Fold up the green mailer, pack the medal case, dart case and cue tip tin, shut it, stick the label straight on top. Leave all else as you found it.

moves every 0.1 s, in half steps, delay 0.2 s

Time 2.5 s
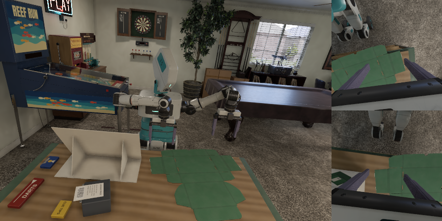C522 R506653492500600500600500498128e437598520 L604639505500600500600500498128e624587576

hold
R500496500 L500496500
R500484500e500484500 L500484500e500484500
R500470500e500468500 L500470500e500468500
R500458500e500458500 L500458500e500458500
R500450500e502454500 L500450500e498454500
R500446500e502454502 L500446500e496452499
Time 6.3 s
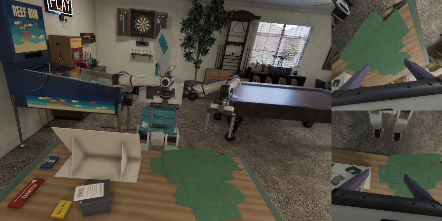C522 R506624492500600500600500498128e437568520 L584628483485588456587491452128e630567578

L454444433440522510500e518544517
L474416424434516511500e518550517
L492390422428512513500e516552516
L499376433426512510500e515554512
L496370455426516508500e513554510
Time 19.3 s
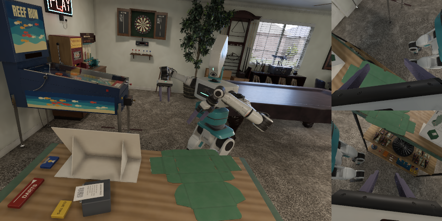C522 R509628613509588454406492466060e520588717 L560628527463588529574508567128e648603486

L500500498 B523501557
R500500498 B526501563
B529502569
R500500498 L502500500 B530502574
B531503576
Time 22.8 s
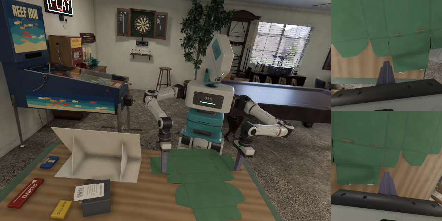C522 R511670448504597475515475404000e483595535 L618671463500600500485500599000e686614493

R498500498
hold
R500512500 L500512500
R502532498 L500532500
R502542498 L500540502
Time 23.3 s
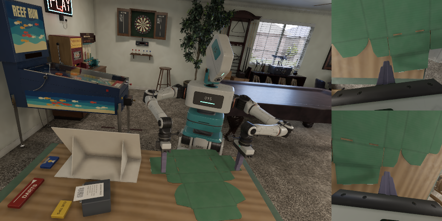C522 R511670447504596474515474405000e482595535 L618671463500600500485500599000e687614493

R502534500 L498534502
R503520504 L496522503
R507508509 L491508507
R512502514 L495502507
R518502517500504500500 L503502504500502500500
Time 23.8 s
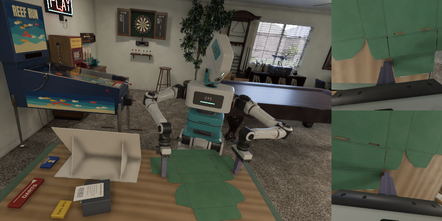C522 R512678448504596474515474405000e483599534 L618679464500600500485500599000e686617494

R528502520502506500500 L520502501500506500500
R537502523502506500500e502490498 L539502497500508500500
R545502524500508498500e505488495 L549502492500508500500
R547502524500508498500 L550502490500508500500
R547502526502508500500 L549502492500510498500
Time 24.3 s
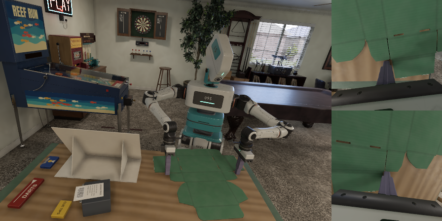C522 R520678453502596474510474404000e482597535 L623679464499600499490500599000e692616497

R549502527502508500500 L551502493500510498500
R549502525500510498500 L549502492500510498500
R545502522500508498500 L545502492500508500500
R538502521502506500500 L537502495500506500500
R532502520502504498500 L530502500500504500500
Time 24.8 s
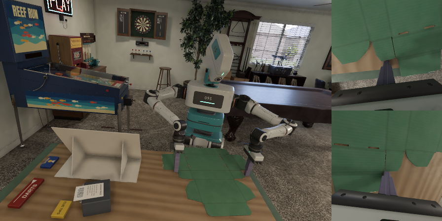C522 R531678460500596473502473404000e484595534 L635679462500600500498500600000e698613502

R524502517500502498500 L524502505
R516502514 L517502510
R511502510 L509502509
hold
hold
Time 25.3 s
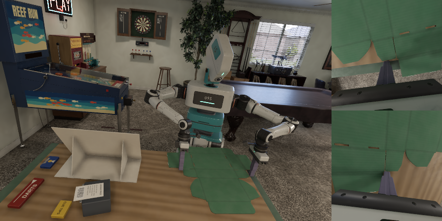C522 R537678464500596473499473404000e485594533 L642679463499600499500501600000e704611507

hold
R498486498502500500540 L503480494502498498500
R501468492500502498500 L506460487502490500500
R526452473495510489500 L502458470500470500500
R554450457491518479500 L498468457500450500500
R575470450490524470500 L494484451500442500500
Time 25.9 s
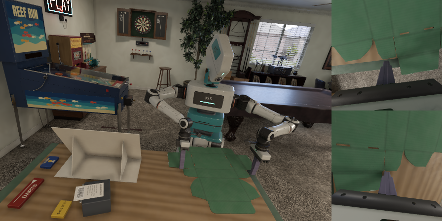C522 R538675464500597474499474403004e485593533 L642674462500600500497500600000e703610506

R583492451489530464500 L494494451498442500500
R585500451489532462500e524524483 L494500453498442500500
R585502451489530460500 L494500453500442500500
R585502451491528458500 L494500451500442500500
R583502453492528457500 L494500451498442500500
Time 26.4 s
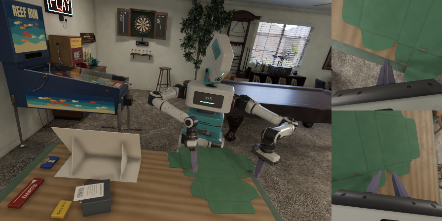C522 R557668451519591463468470410040e492596528 L641670449500600500448500585000e697611500

R583500453494528455500 L494500453498442500500e471498478
R585500453496526455500 L496500453498442500500e471494478
R585500451498524455500 L494498453498442500500
R579502454500522458500 L494500453498442500500
R546520474499514474500 L496500453498442500500
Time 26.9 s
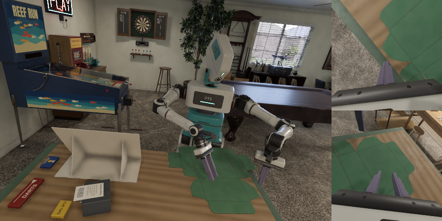C522 R581668438542577451437486424040e500607524 L640670436499600501410499544000e688611493

R513538492 L496500457498446500500
R498538498 L497498473498466498500
R500530500 L499500490
hold
R500506500500500500500
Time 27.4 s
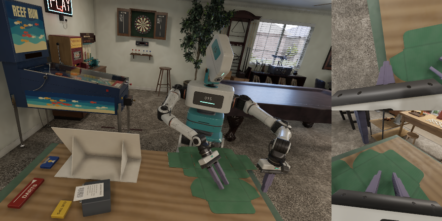C522 R592675432551567446427500431040e507617523 L639670425500600500400500497000e679611488

R495506491500502500500
R490506483500504500500
R490506481502504500500 L500500500
R490508481
R493514489
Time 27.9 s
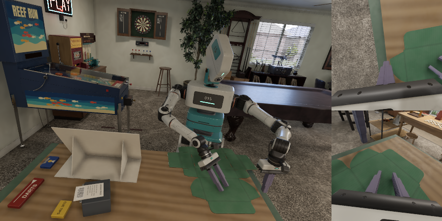C522 R591676430551566445427500432040e508618523 L639670425500600500400500497000e679611488

R496520497
R498522502502502502500
hold
hold
hold
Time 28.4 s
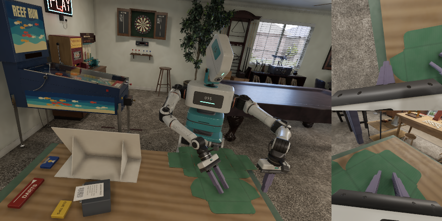C522 R590676427550565443425500433040e510619523 L639670425500600500400500497000e679611488

hold
hold
L501502496
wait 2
L498502498
hold
L500506502
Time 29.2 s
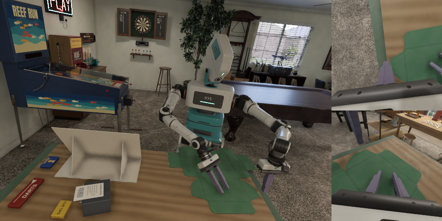C522 R590676427550565443425500434040e510619523 L639670425500600500400500497000e678611488

L503524523502496500500
L507542541
L506542529500498502500
L501532508
L498518500
